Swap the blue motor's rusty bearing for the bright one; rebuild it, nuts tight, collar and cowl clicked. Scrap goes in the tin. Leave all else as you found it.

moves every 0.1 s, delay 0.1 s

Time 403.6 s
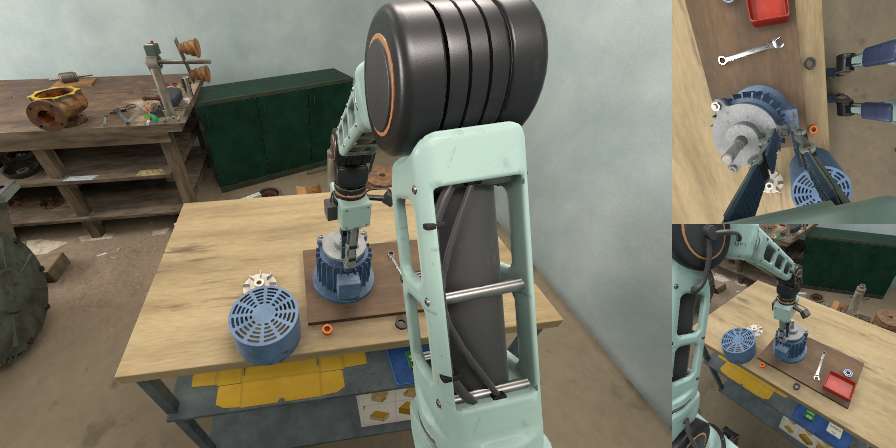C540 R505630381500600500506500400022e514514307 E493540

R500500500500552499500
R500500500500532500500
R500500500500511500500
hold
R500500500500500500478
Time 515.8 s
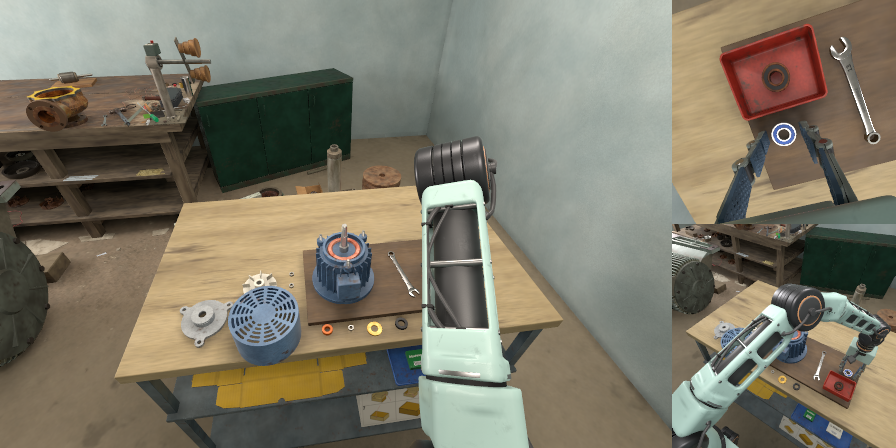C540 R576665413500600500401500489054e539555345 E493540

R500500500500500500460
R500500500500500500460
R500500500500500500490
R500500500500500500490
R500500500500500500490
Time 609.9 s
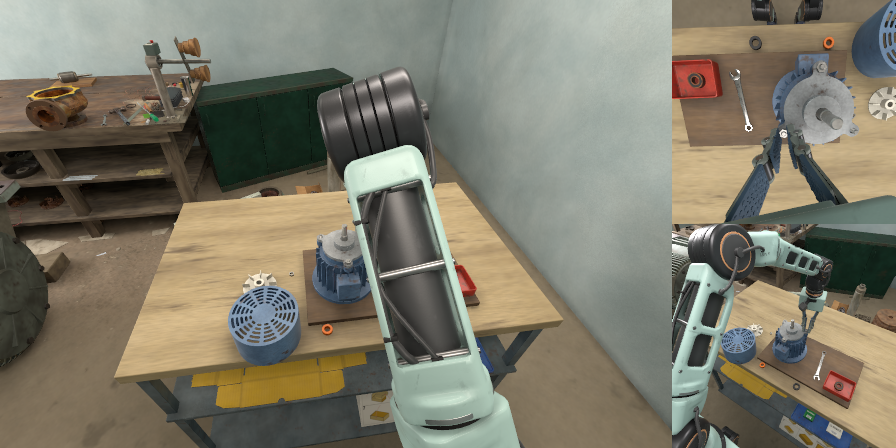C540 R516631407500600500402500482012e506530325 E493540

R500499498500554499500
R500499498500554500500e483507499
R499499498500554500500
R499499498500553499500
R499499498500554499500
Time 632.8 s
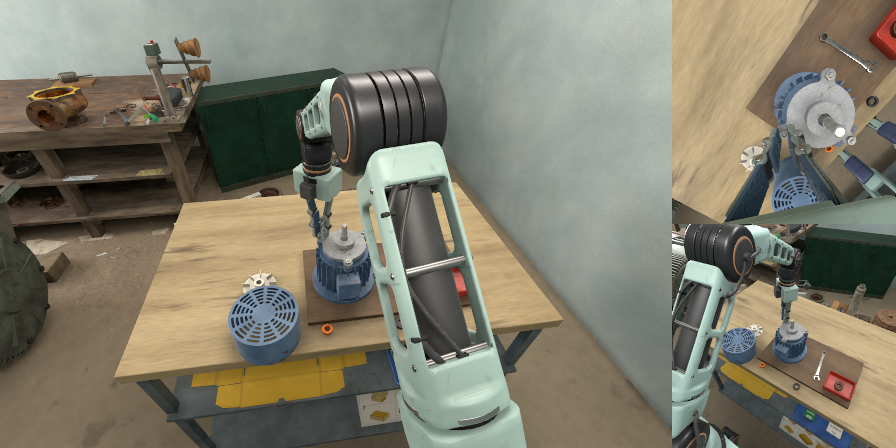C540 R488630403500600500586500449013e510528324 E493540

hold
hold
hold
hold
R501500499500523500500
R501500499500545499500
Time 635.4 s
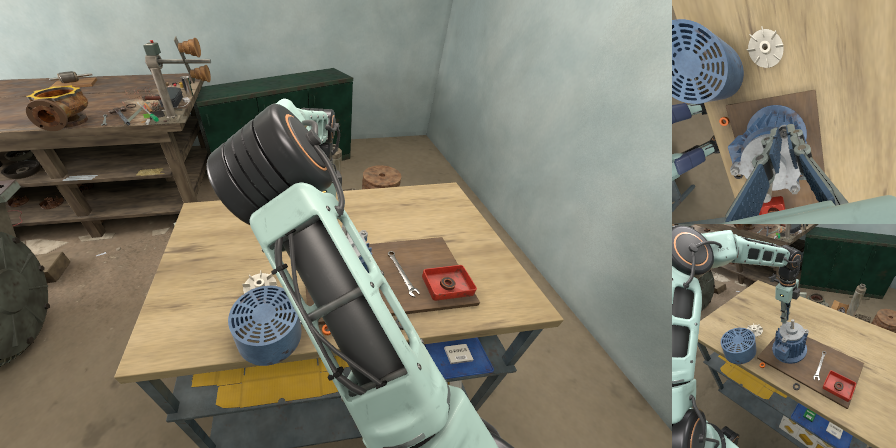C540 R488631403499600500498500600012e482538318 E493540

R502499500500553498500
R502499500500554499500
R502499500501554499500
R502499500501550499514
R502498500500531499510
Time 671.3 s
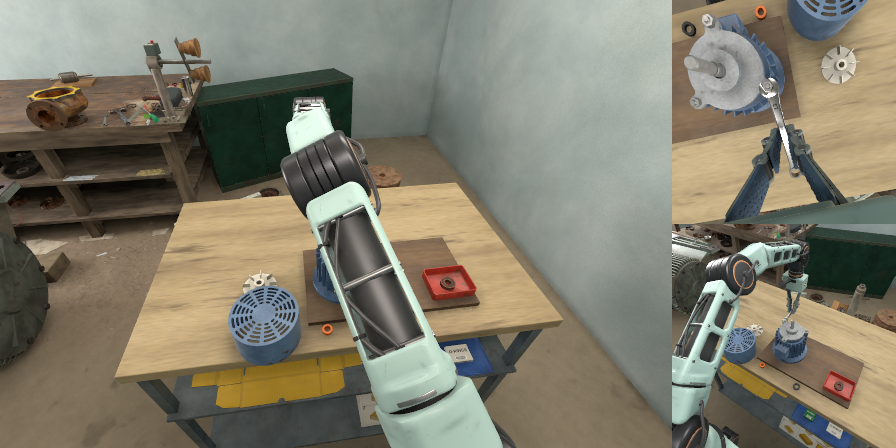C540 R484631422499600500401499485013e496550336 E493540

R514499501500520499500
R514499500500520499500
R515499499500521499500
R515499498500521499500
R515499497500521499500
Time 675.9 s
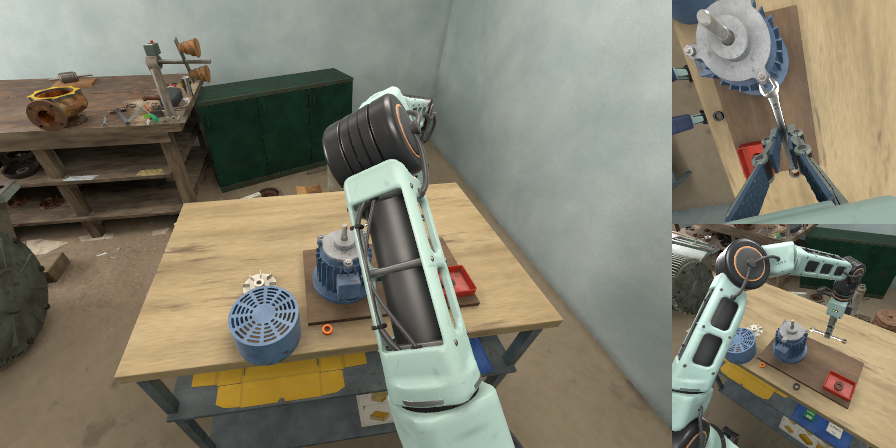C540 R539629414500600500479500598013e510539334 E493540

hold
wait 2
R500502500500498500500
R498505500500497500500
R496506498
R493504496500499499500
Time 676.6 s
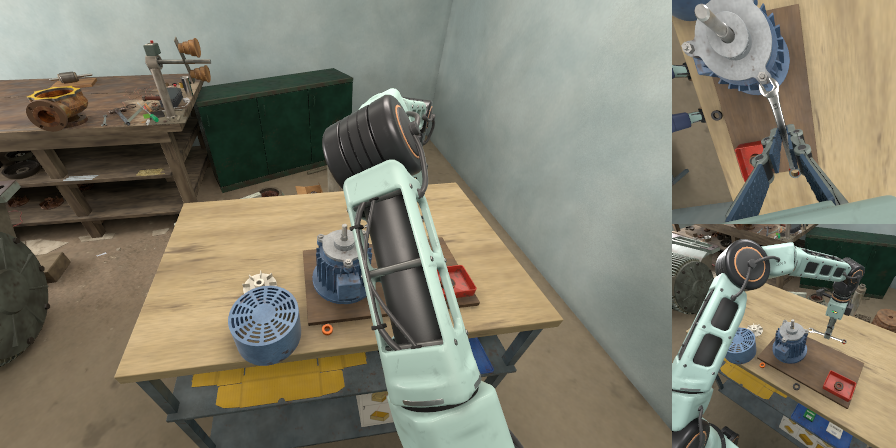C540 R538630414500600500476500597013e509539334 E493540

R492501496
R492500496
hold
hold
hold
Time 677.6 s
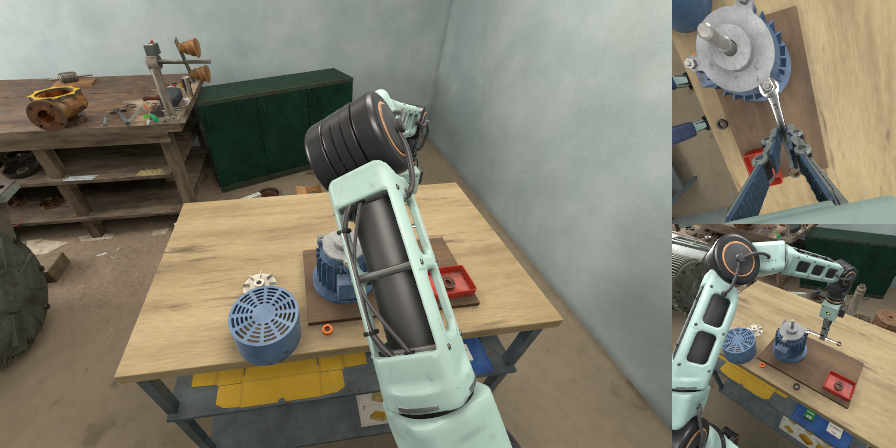C540 R536631409500600500492500600013e504537330 E493540

R500500486499520500500
R499500486499520500500
R498500486499520500500
R497500486499520500500
R496499486499521500500
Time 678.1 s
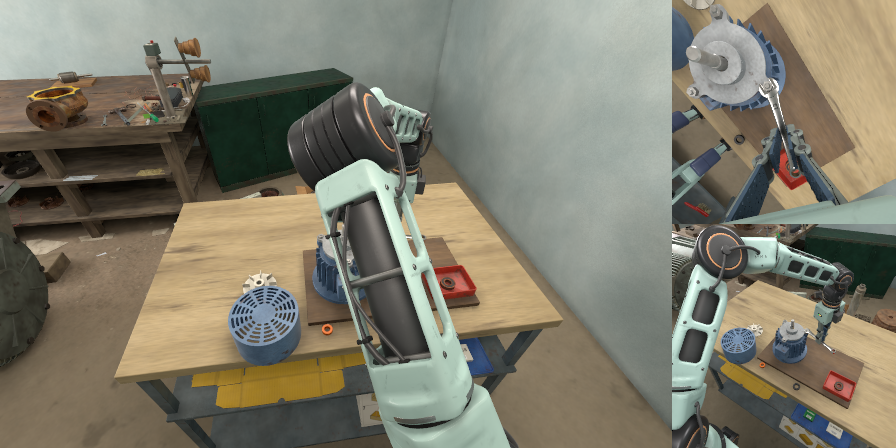C540 R535631402500600500527500596013e500534326 E493540

R495499486499521500500
R494499486499521500500
R493499487499521500500
R492499487499521500500
R491499487499521500500
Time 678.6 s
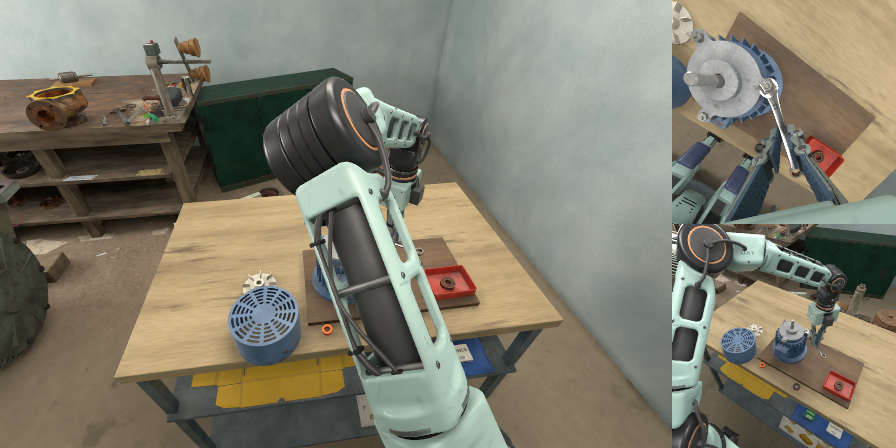C540 R533631396500600501558499581013e495532321 E493540

R491499488499520500500e486502493
R492499491499517500500
R493499493499513500500
hold
hold
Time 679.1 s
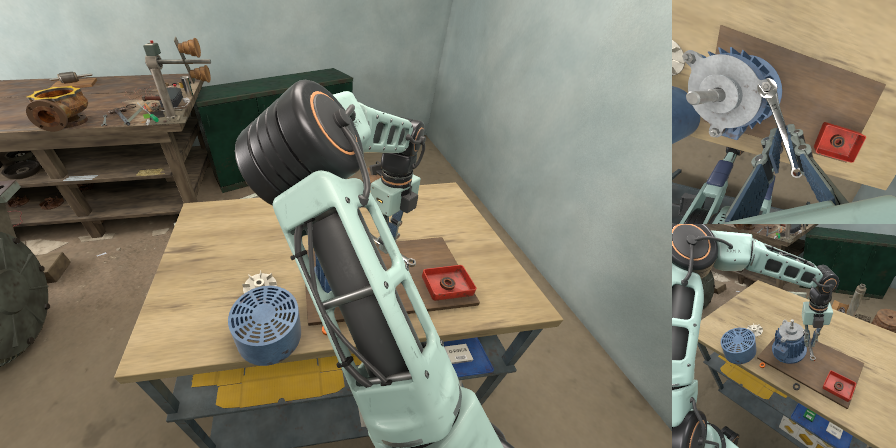C540 R530631392501600500577500564013e490532319 E493540

hold
R499499501500500501500
R500500502500497501500
R502500502500496501500
R504499502500495500500
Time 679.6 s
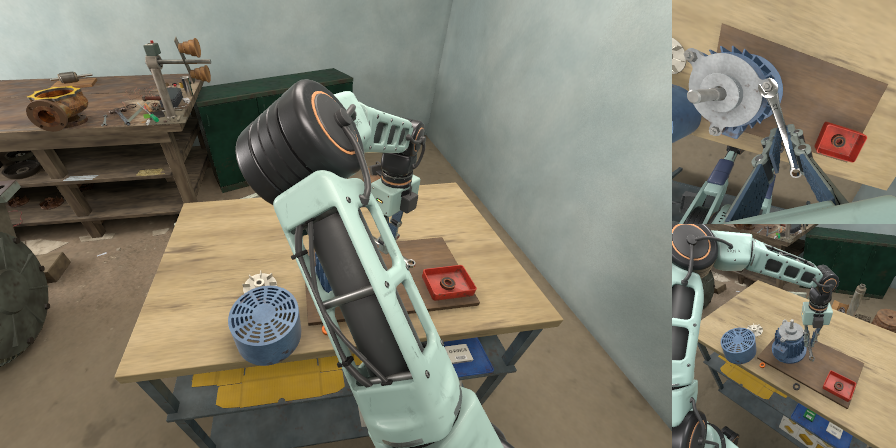C540 R530631392500600499574501567013e492532319 E493540

R506499501500495500500
R508499499500497500500
R509500497500498500500
R507500498
R504500499
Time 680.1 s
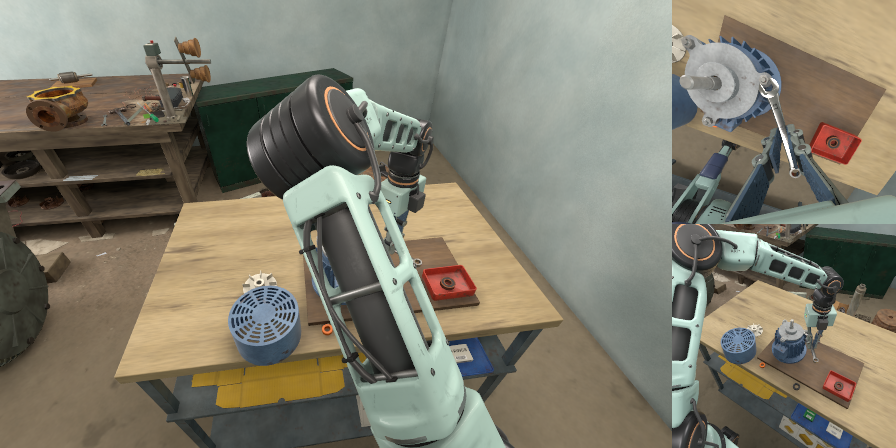C540 R534631391500600499570501572013e494531320 E493540

hold
R500500500500499500500
hold
hold
hold
R500494500
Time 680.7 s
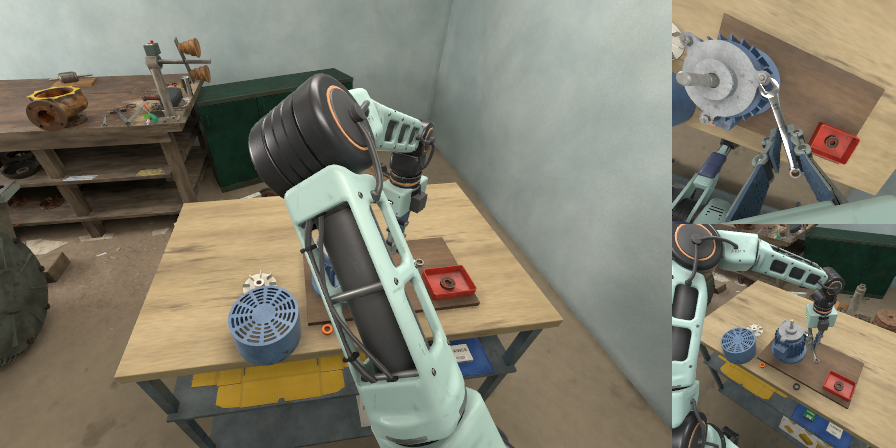C540 R534631391500600499569501572013e494531320 E493540

R501487500501497500500
R504477504500479500500
R509473509500460500500
R515484515499453501500e523495507
R518501517499453501500e522504515
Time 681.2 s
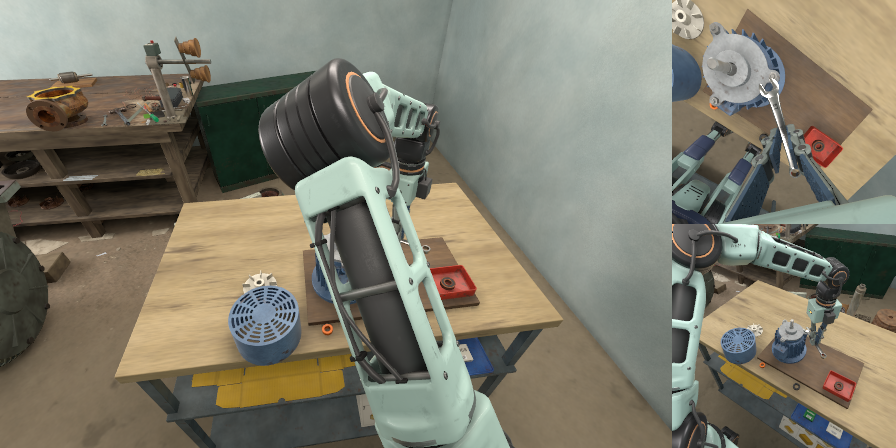C540 R537621394500600500535500593013e501527320 E493540

R516520516500451501500e521508517
R513532513500448501500
R509538509500446500500
R506539506501445501500
R504540503501446501500
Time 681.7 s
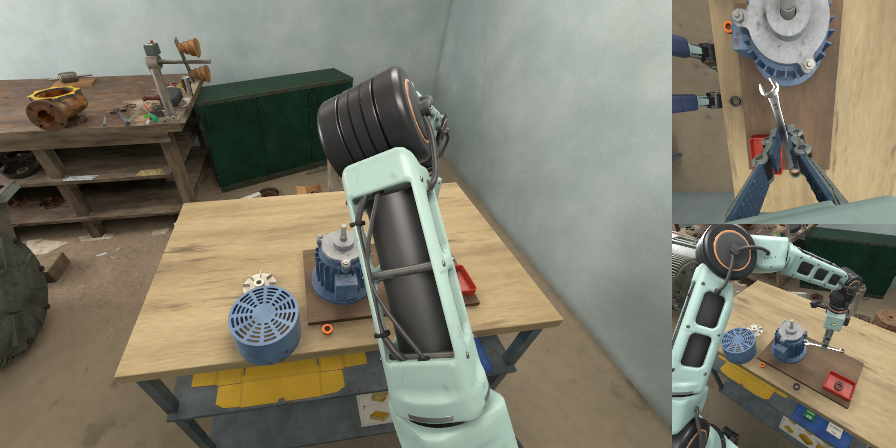C540 R544635401500600499444501583013e512532328 E493540

R503539503501446501500
R502539502500446500500e514511513
R501540501500447500500e514513513
R500535500500454501500e514512511
R501530499500463501500e513511509
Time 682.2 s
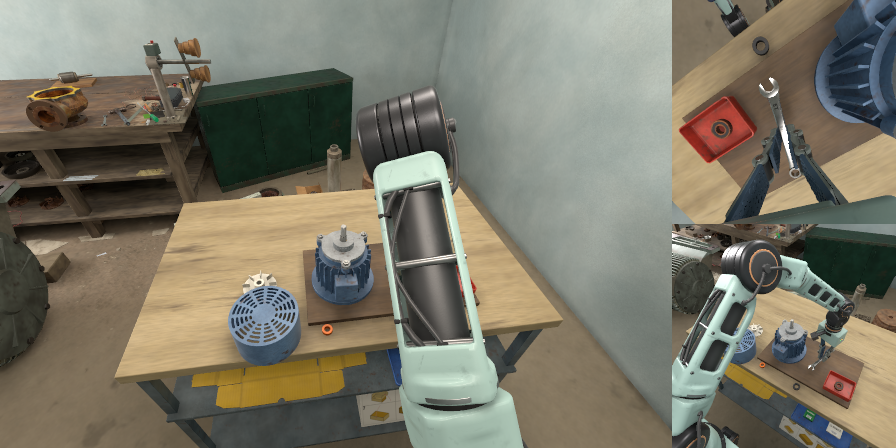C540 R545657402500600500400500499013e520538335 E493540

R501522500500479500500e508509507
R500516500500493500500
R499508500
R500503499
hold
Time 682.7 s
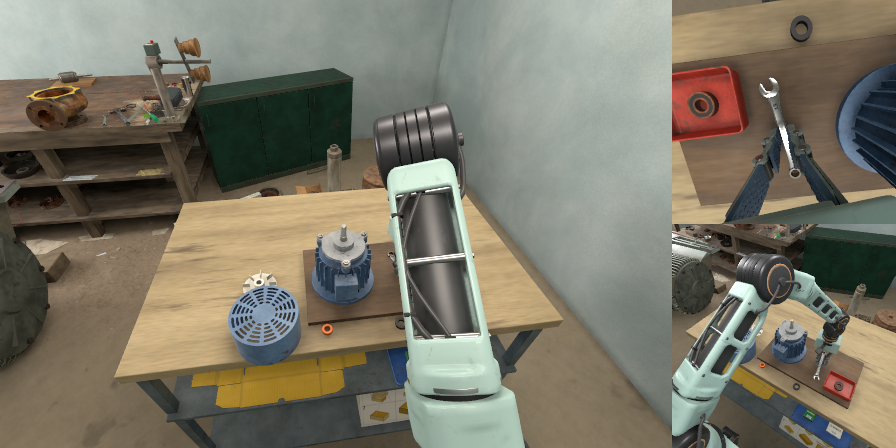C540 R545666402500600500404500472013e523541338 E493540

hold
R500501500500500500515
hold
hold
hold
hold
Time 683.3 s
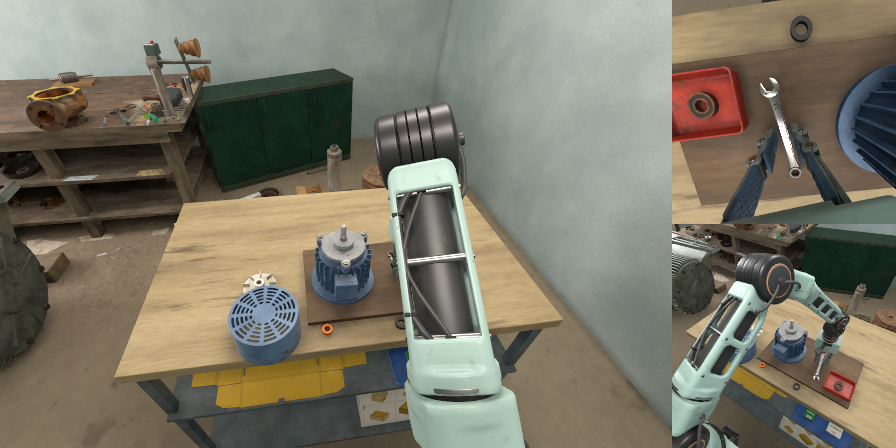C540 R545665402500600500404500472027e523541338 E493540

hold
R500498500
R500490500
R499481493500501500518
R497476479500503500500
R495477464500505500500
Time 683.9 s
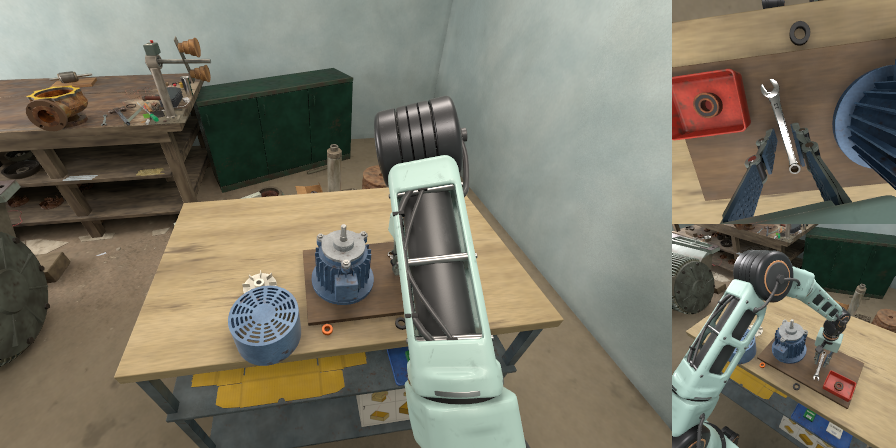C540 R545660400500600500404500474034e522535333 E493540

R493482453499506500500
R492489447499506500500
R492496444499506500500
R493503449499506500500
R494511457499506500500
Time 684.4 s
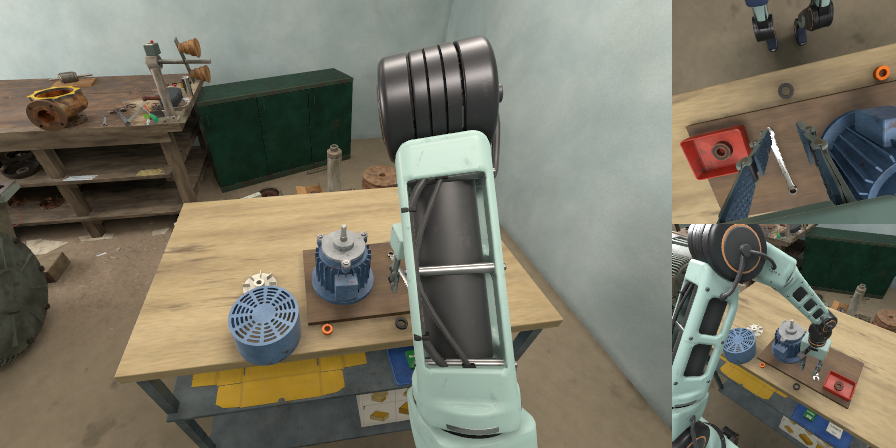C540 R542654374500600501401500484046e520519317 E493540

R495516471499504500500
R498517486
R500513497
hold
R500501500
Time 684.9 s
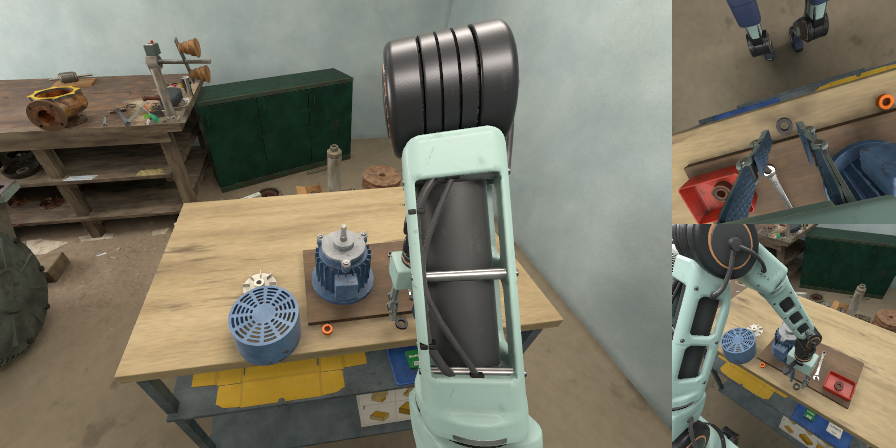C540 R540661363500600500401500489046e520519317 E493540

hold
hold
hold
R500506500e496504505
R500512500e497507509
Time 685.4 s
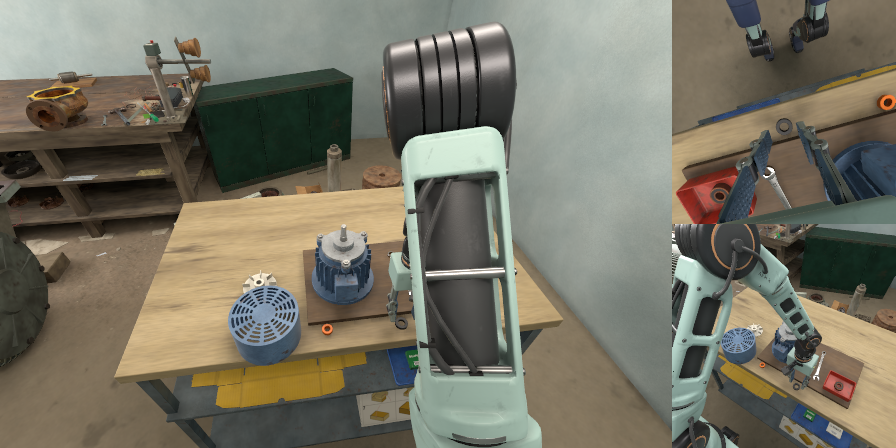C540 R540662363500600500401500489046e520520318 E493540

R499516500
R500516500
R500513499
R500508500
hold
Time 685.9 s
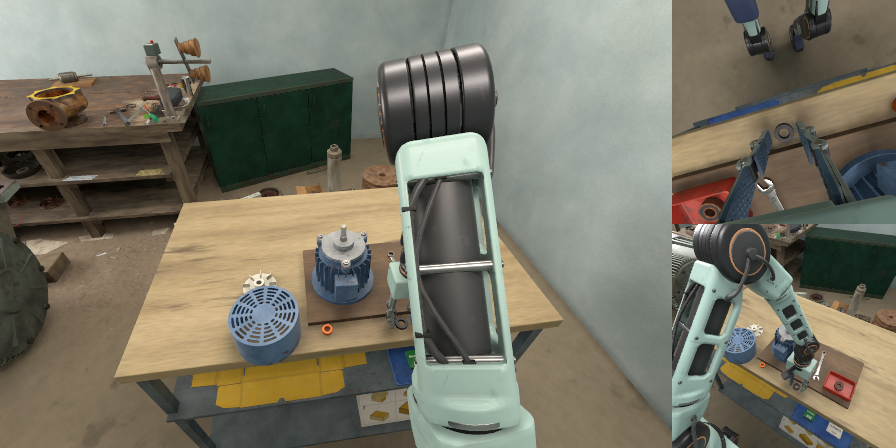C540 R540669363500600500401500489046e520524322 E493540

hold
R500500500500500500460
R500500500500500500460
R500500500500500500460
R500500500500500500462
hold
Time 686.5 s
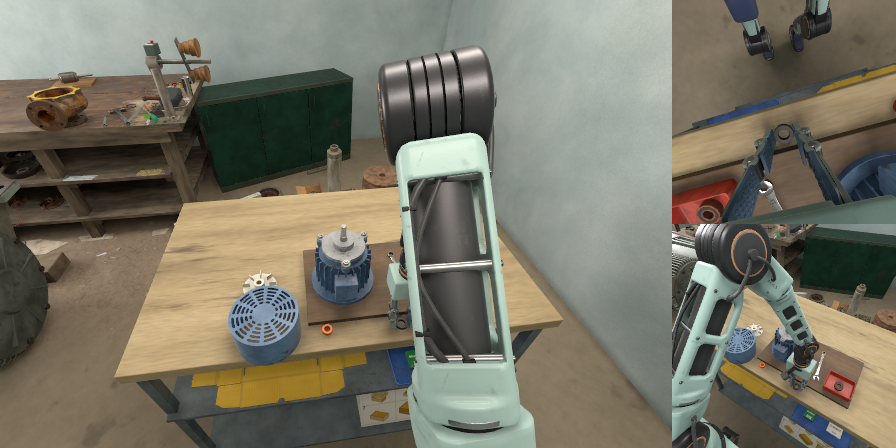C540 R540669363500600500401500489031e521524323 E493540

hold
hold
hold
R500494500
R500486501
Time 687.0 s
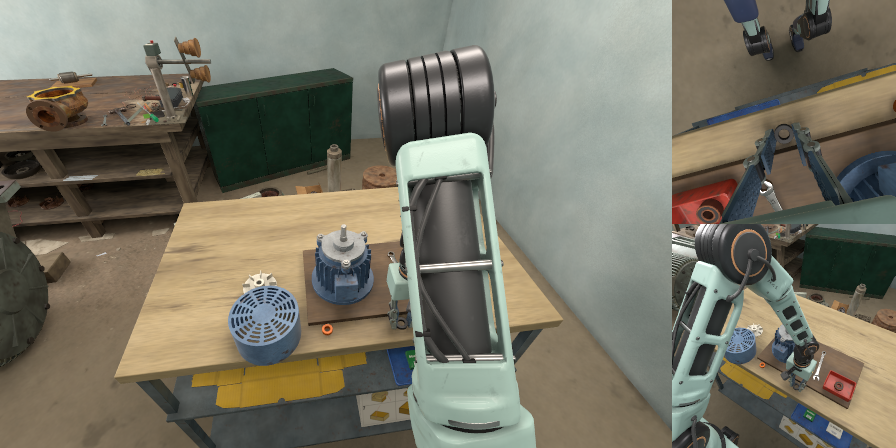C540 R540668363500600500401500489031e520523322 E493540

R496473505
R490462509
R485457514
R482458517
R479459520
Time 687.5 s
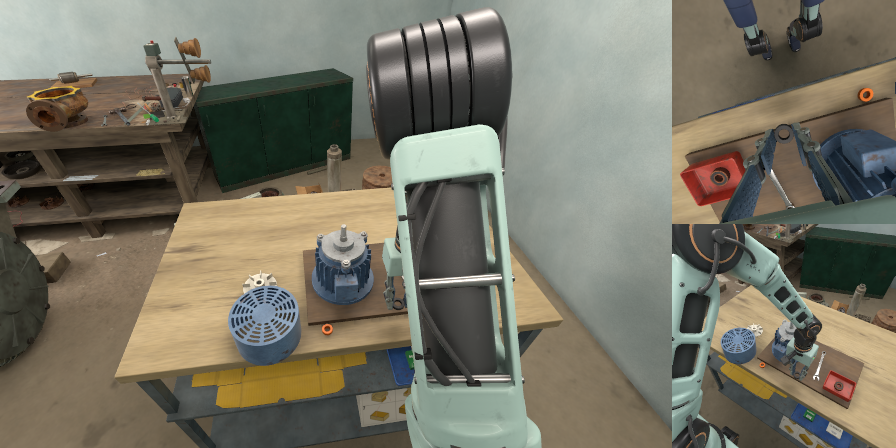C540 R534649369500600500401500489031e516516311 E493540

R478459521
R477460522
R476461523
R476463523
R474463524
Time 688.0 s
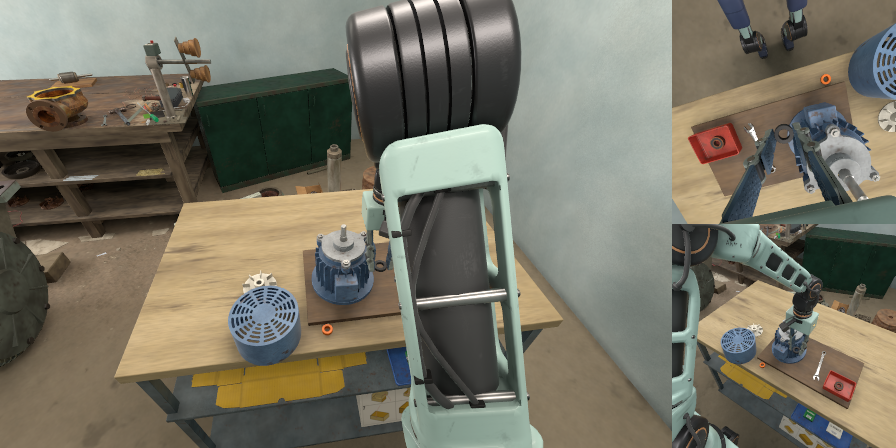C540 R522627380500600500401500489031e512513305 E493540

R473464525
R473466525500500500500
R473469526
R474473525e487510511
R478486520
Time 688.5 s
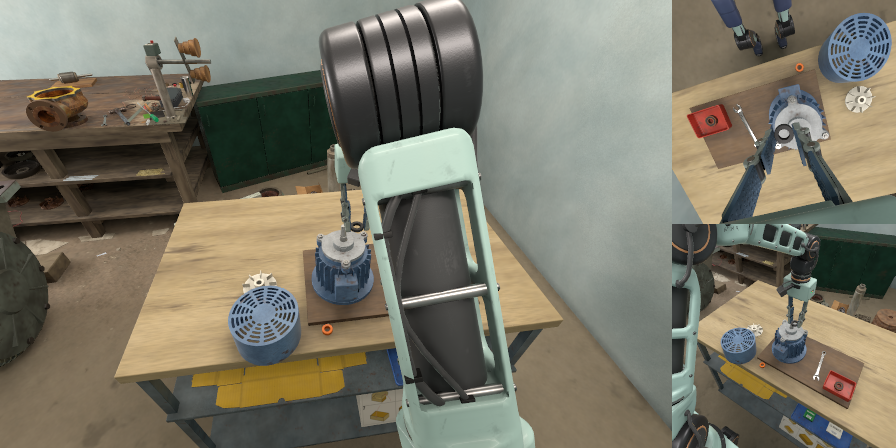C540 R508609393500600500401500489031e507516309 E493540

R483497516
R491507509
R497511502
R500508500
hold
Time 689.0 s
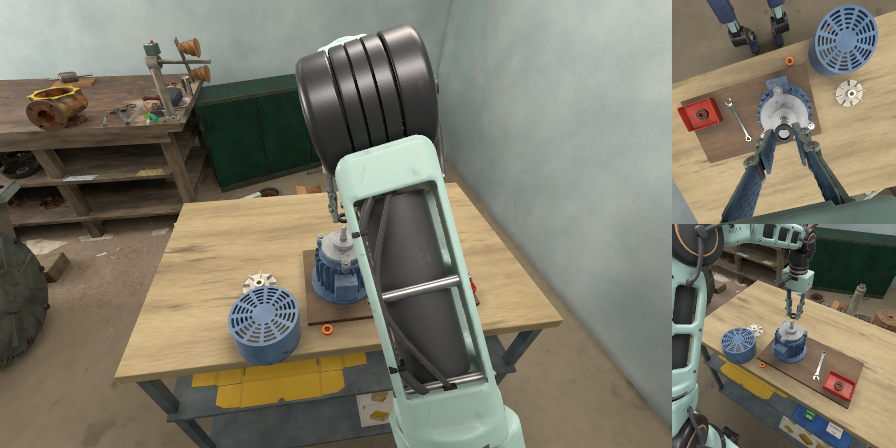C540 R503611397500600500401500489031e505520313 E493540

hold
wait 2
R499504498
R499510496
R499519497
R499525499
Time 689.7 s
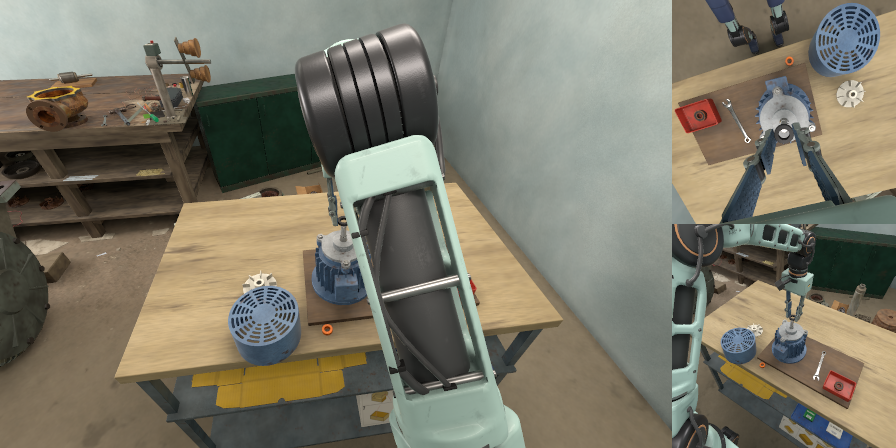C540 R503614396500600500401500489031e504520313 E493540

R500526500
R501522500
R500516500
R500511500
R500505500
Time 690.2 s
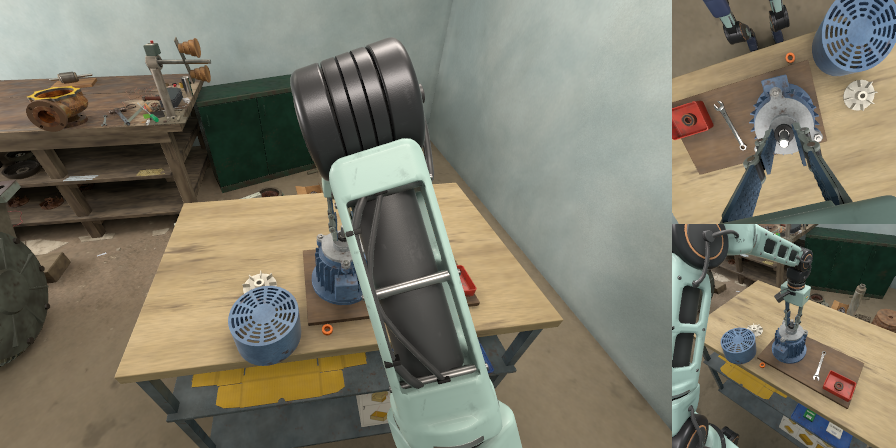C540 R502626396500600500401500489031e503523316 E493540

hold
hold
R500501500500501499515
hold
hold
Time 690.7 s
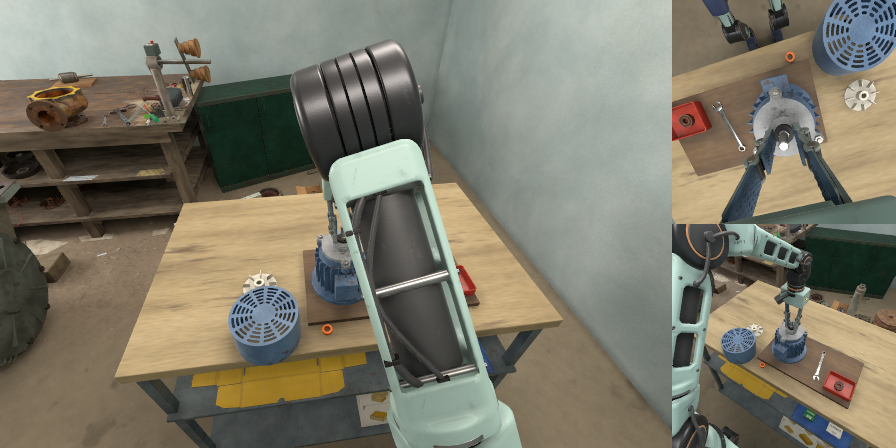C540 R503626396500600500401500489033e503522316 E493540

hold
hold
hold
R499497500
R499489500
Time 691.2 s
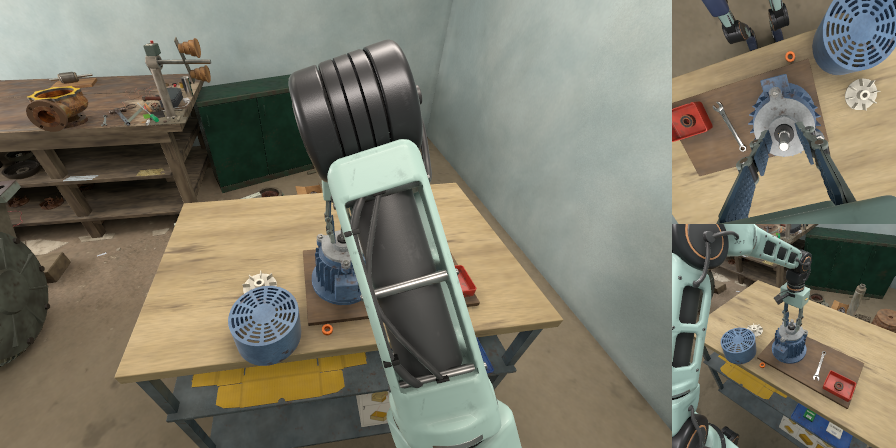C540 R502626396500600500401500490046e503522315 E493540

R500479501
R501469500
R494468500500500500540
R483474499500500500540
R469485498500500500540
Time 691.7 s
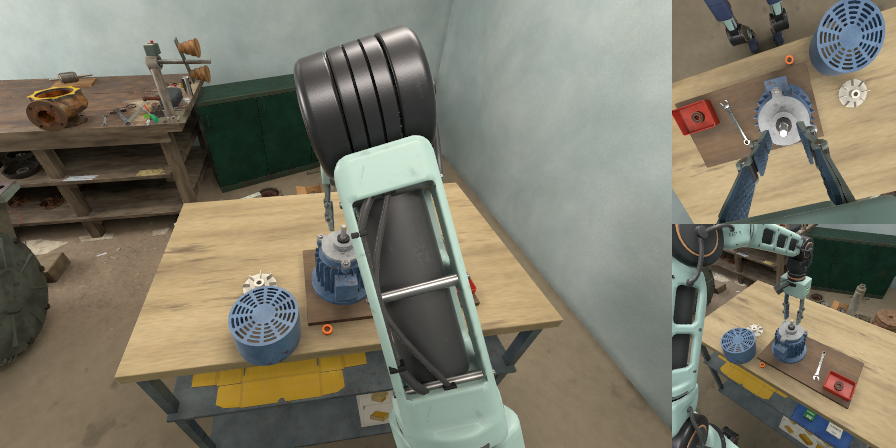C540 R500613396500600500401500490049e504519311 E493540

R457497498500500500540
R451506497500500500540
R449514497500500500529
R451519497e476515503
R453523497e475517504
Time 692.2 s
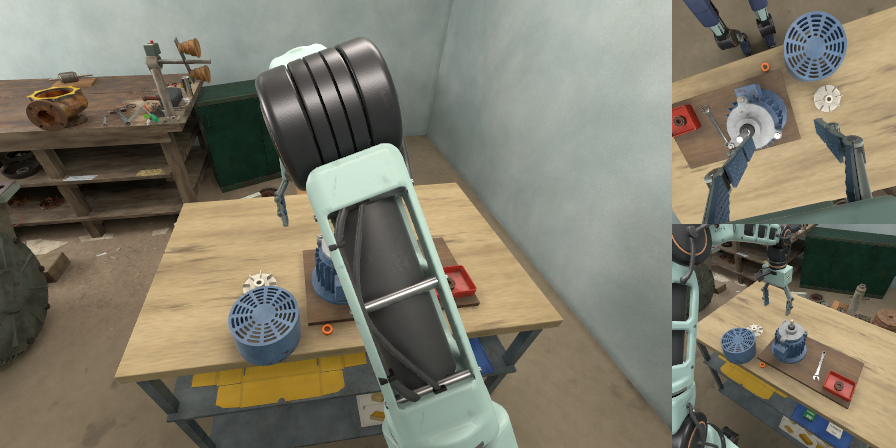C540 R477614394500600500401500490109e494524312 E493540

R456527496
R459531497
R461535498
R464539498
R470542498
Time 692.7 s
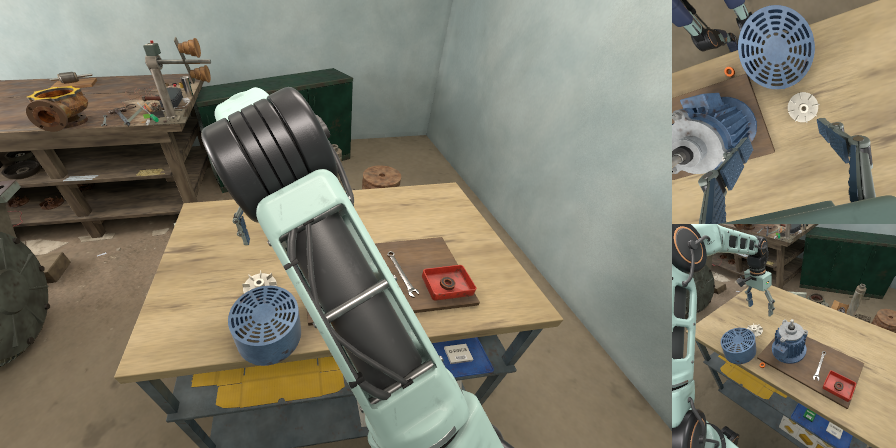C540 R454631393501600500401501490109e482535315 E493540

R476545497
R482546499
R489545500
R495537500
R498524500
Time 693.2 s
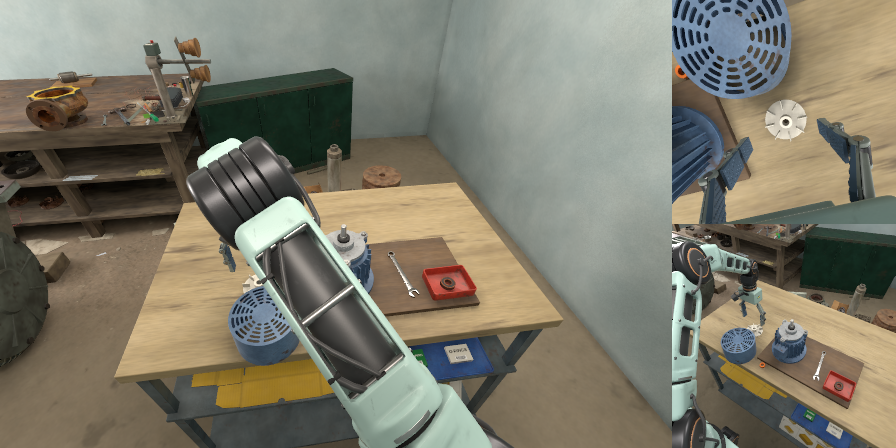C540 R443655392500600500401500490109e475548320 E493540

R500512500
R501505499
hold
hold
hold
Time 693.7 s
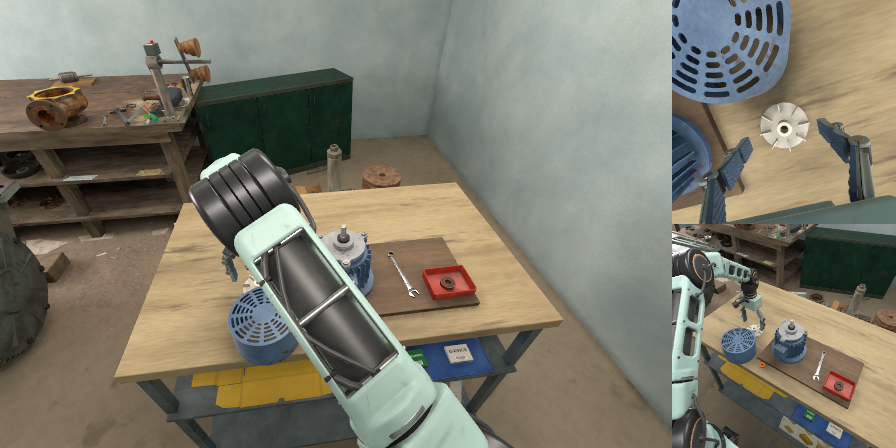C540 R443660392500600500401500490109e475549321 E493540

hold
R499507501
R499514501500499500500
R500520500
R500520500
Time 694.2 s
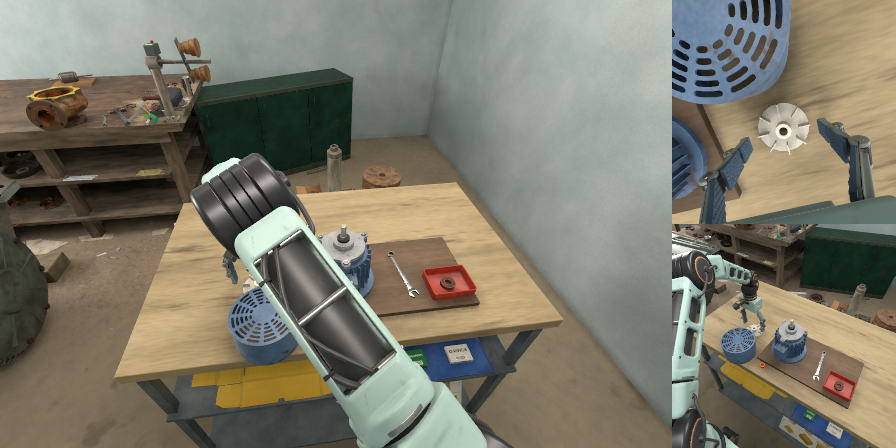C540 R443665392500600500401500489109e474552322 E493540

R500516500
R500510500
R500505500
hold
hold
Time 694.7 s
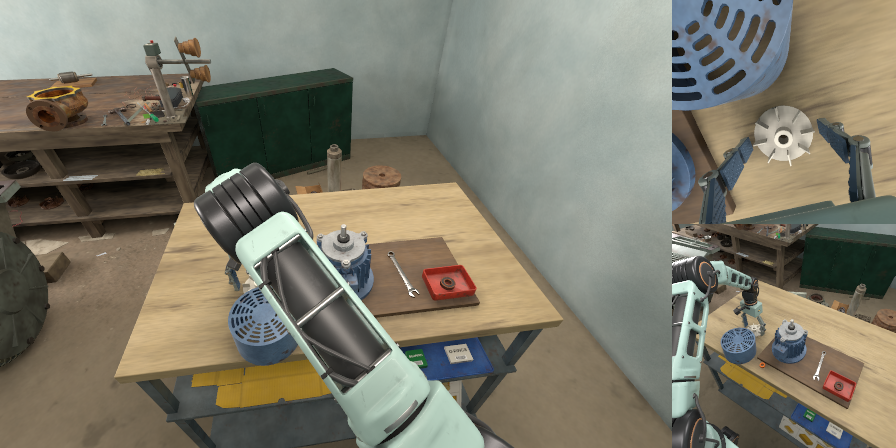C540 R443670392500600500401500489109e474555324 E493540

R500499500500500500460
R500499500500500500460e496501498
R500500500500500500460e496502498
R500500500500500500460e498501499
R500501500500500500490e500501500
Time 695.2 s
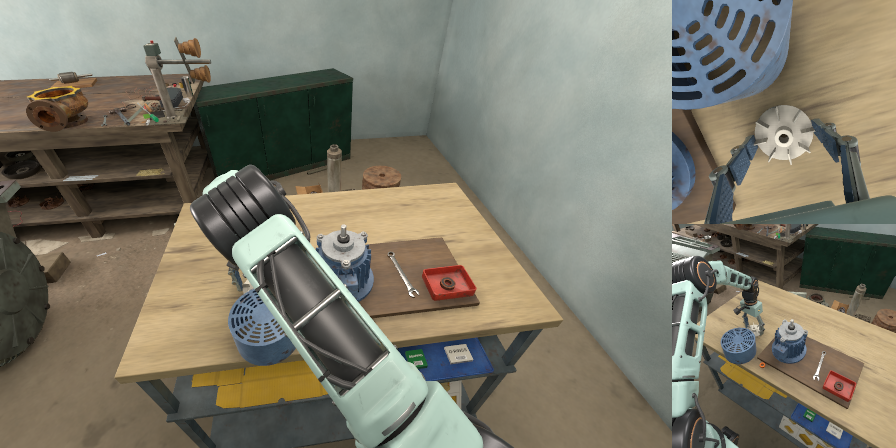C540 R443670392500600500401500489093e473555323 E493540

R500501500500500499490
R500501500500500500490
R500501500500500500500
hold
hold
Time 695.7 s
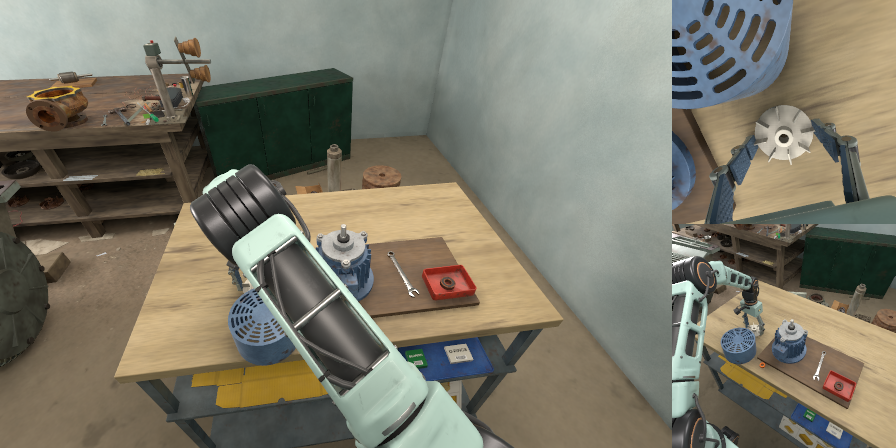C540 R443670392500600500401500489093e473555323 E493540

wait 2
R500495500
R501487500
R504469500
R509455501
R517450501
R523451502
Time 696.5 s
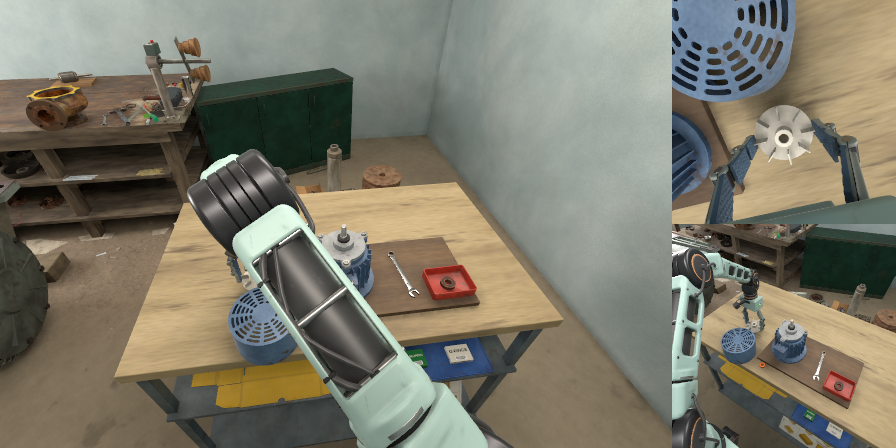C540 R446655392500600501401500489093e477544319 E493540

R529453502
R533456503
R535458503
R537460503
R539462503
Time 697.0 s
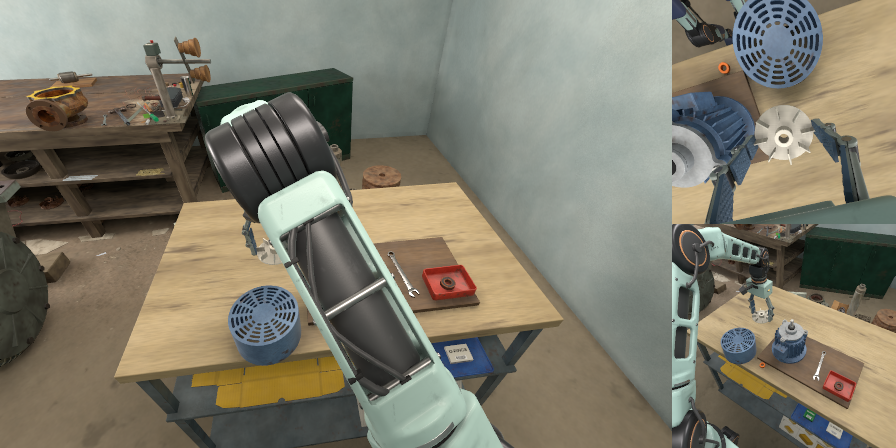C540 R463631393500600501401500489093e489529314 E493540

R541464503
R543466503
R545469503e518487495
R547473503e517489497
R546478503
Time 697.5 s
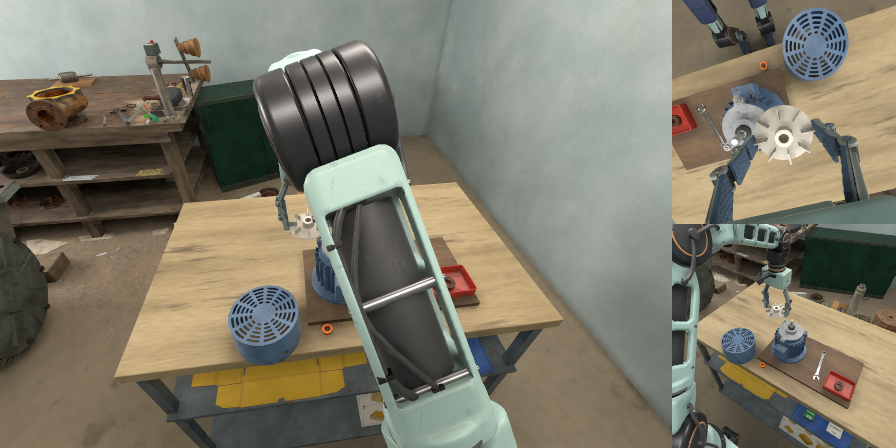C540 R486612395500600501401500489093e500520311 E493540

R540489503
R530501503
R516510502
R506513500
R501509500
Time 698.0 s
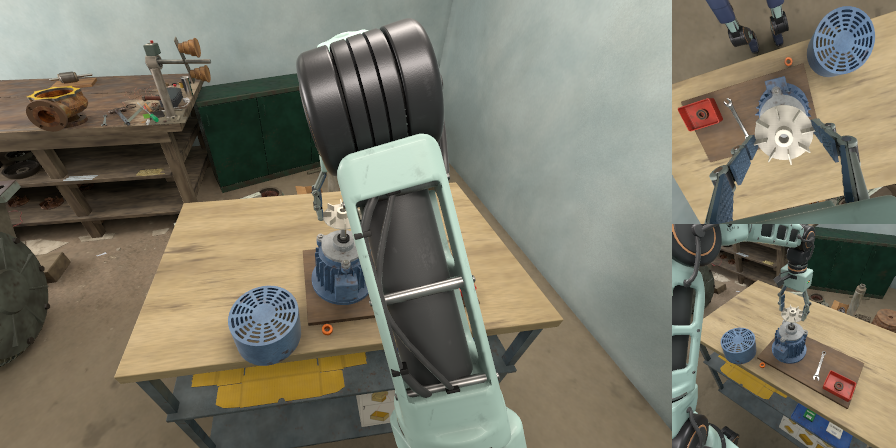C540 R502611396500600500401500489093e505519312 E493540

R500503500
hold
hold
hold
R499505500
R499510500
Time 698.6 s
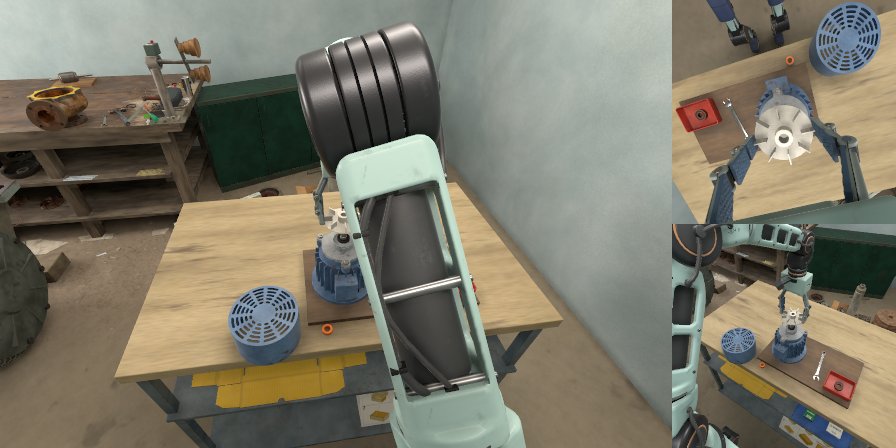C540 R502612396500600500401501489093e505519312 E493540

R500515500
R500517500
R500517500
R499518501
R499515501
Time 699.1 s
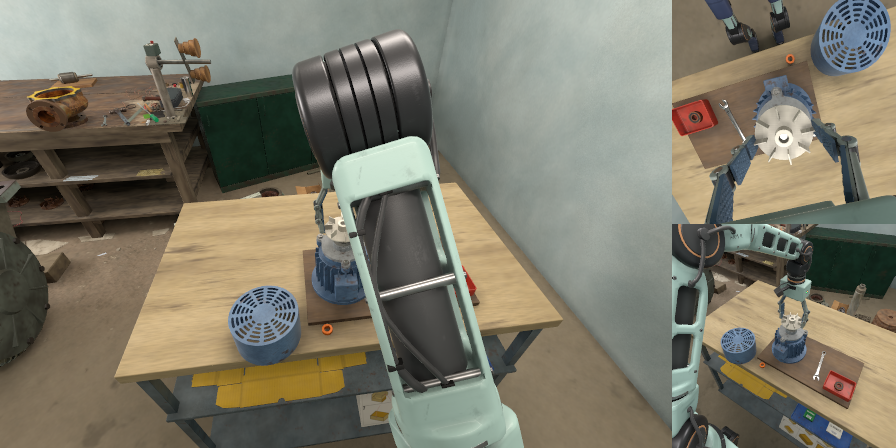C540 R502621396501600500401501489093e504521314 E493540

R500510501
R500505501
hold
hold
R499503501500501500515
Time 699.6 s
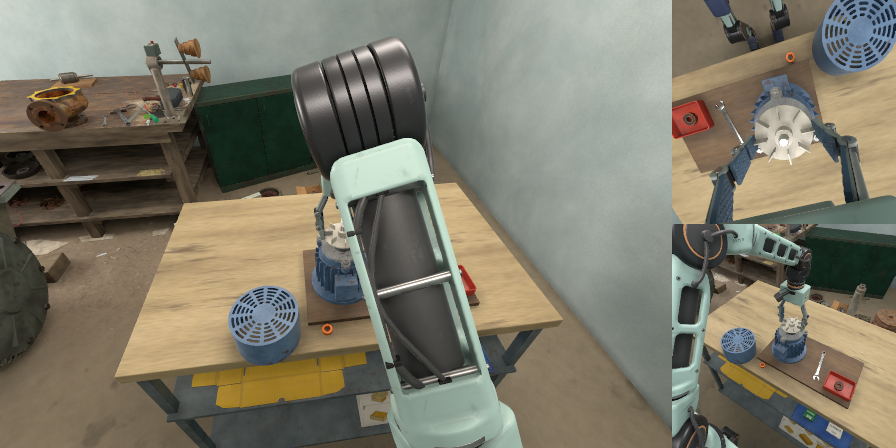C540 R502624397500600500401500489093e504522315 E493540

hold
hold
hold
R501496500
R501492500
